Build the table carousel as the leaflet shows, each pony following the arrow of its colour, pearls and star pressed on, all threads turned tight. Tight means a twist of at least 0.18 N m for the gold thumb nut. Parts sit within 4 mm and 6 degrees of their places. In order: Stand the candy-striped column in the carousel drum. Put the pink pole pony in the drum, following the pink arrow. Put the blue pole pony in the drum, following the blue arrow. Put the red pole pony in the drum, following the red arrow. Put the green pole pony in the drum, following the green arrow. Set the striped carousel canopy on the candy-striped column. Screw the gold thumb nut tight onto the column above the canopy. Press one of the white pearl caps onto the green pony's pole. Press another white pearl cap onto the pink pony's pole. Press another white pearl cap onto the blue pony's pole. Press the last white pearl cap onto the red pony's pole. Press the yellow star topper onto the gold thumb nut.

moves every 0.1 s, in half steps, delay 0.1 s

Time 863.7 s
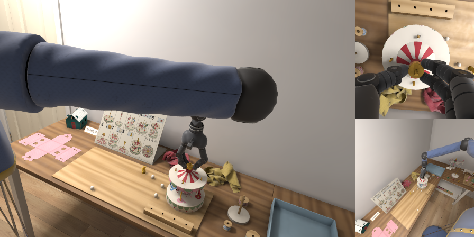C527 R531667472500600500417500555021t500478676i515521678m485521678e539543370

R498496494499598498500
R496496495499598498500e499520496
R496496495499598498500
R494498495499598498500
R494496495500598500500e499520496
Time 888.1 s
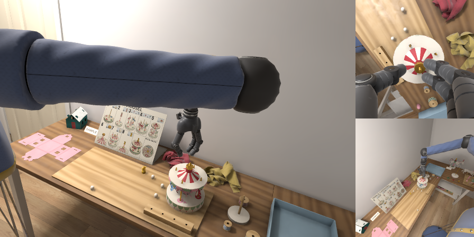C527 R521650476501600500584499555030t500473676i515526678m485525678e539536373

R401554553495454497500t500504498i500496499m500496499e478516594
R426590539497454497500t500501500i500499500m500499500
R452614523497454497500
R478622509498454499500e484562543
R491628498498458499500m500501500e484564532
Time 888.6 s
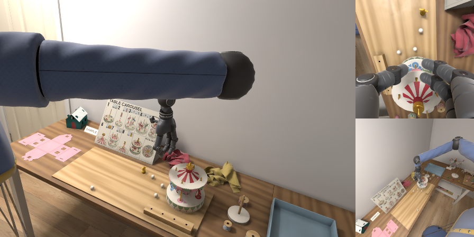C527 R500666488505600498555499583024t500476676i515522678m485522678e533541396

R505624494499466498500e487564519
R512618490499476498500e490566507
R514588492501488498500e492550502
R510560491
R505526496
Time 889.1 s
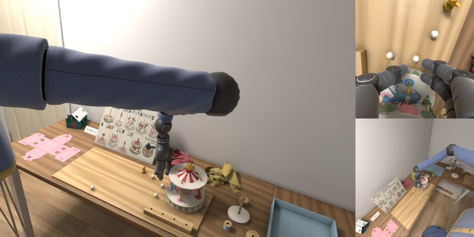C527 R501697487506600497530501595024t500475677i515523678m485522678e530556403

R501506498
hold
hold
hold
hold
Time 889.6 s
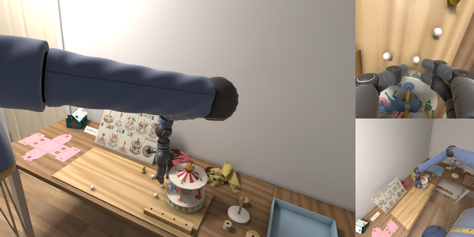C527 R502701487507600498531500595024t500475677i515523678m485522678e530559402

R499498498
hold
hold
hold
R494516500
R492532500
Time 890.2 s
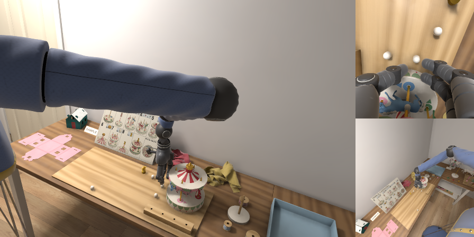C527 R503701486507600498531500595024t500475677i515523678m485522678e530559402

R491540498
R496534501
R498532499
R498524499
R496512499
